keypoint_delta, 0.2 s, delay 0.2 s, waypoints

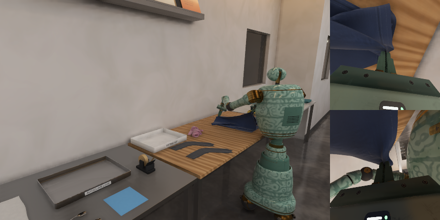R 927 514 2152, -67 31 -67, 71 1 -71, 4. L 642 616 2404, -31 95 -2, -72 -22 65, 3. Base. Camera 706, 0 22 98, 100 1 0

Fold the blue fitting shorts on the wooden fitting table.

R522523521506509498499509505 L507510507502500497496498503 B500500500
